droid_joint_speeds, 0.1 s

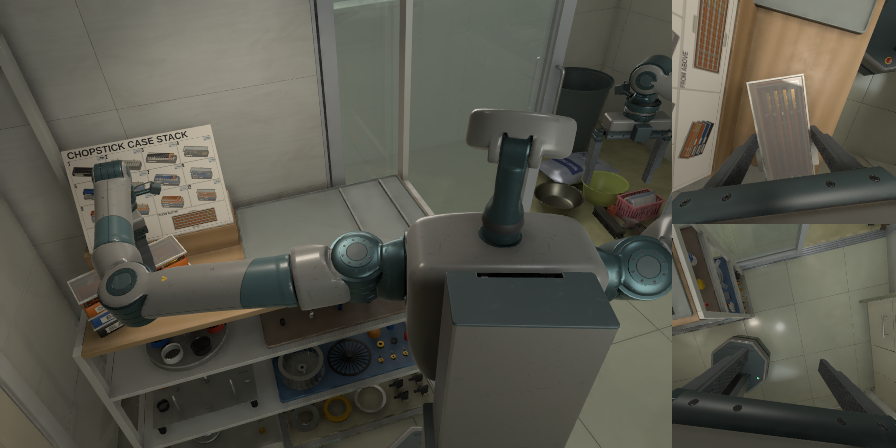R joints 133 65 -112 117 -66 98 -130, 469 -377 278, 0 0 -100, 0 -100 0, 128. L joints 108 102 -92 81 -99 102 -68, 313 835 147, 3 6 -100, -71 -70 -6, 94. Torso joints 650. Base. Camera -570 186 951, 78 11 -61, 8 -99 -7

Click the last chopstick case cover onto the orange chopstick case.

[0.00, 0.00, 0.00, 0.00, 0.00, 0.00, 0.00, 0.00, -0.03, 0.02, -0.09, 0.02, 0.02, -0.11, 0.02, 0.35, 0.000, 0.000, 0.000, 0.00]
